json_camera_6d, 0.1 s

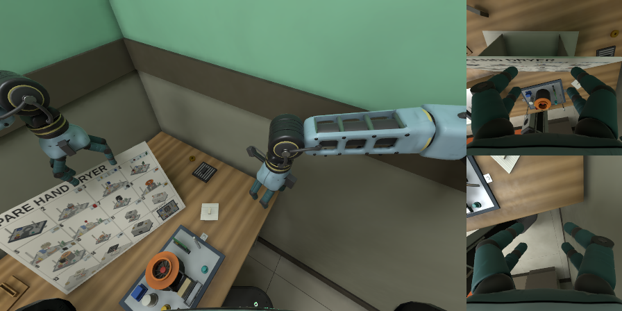R 102 104 527, 0 63 78, 72 -54 44, 58, tips 18 -38 130, 19 37 131, -19 37 131, -19 -37 131. L -381 30 498, 1 63 77, 75 -52 41, 79, tips 19 47 131, 19 -47 131, -19 -48 131, -19 47 131. Base. Camera 1522, 0 -63 -77
{"right": {"position": [0.102, 0.104, 0.527], "rotation": [-0.698, -0.555, 0.454, 0.717, -0.542, 0.439], "gripper": 0.058, "thumb": [0.018, -0.038, 0.130], "index": [0.019, 0.037, 0.131], "middle": [-0.019, 0.037, 0.131], "ring": [-0.019, -0.037, 0.131]}, "left": {"position": [-0.381, 0.030, 0.498], "rotation": [-0.662, -0.576, 0.479, 0.749, -0.517, 0.414], "gripper": 0.079, "thumb": [0.019, 0.047, 0.131], "index": [0.019, -0.047, 0.131], "middle": [-0.019, -0.048, 0.131], "ring": [-0.019, 0.047, 0.131]}, "base": [0.000, 0.000, 0.000]}

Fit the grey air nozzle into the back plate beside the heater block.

{"right": {"position": [0.102, 0.104, 0.527], "rotation": [-0.698, -0.554, 0.454, 0.717, -0.542, 0.439], "gripper": 0.059, "thumb": [0.018, -0.038, 0.130], "index": [0.019, 0.038, 0.131], "middle": [-0.019, 0.038, 0.131], "ring": [-0.019, -0.038, 0.131]}, "left": {"position": [-0.447, 0.020, 0.492], "rotation": [-0.559, -0.640, 0.527, 0.829, -0.432, 0.355], "gripper": 0.079, "thumb": [0.019, 0.048, 0.131], "index": [0.019, -0.048, 0.130], "middle": [-0.019, -0.047, 0.131], "ring": [-0.019, 0.047, 0.131]}, "base": [0.000, 0.000, 0.000]}
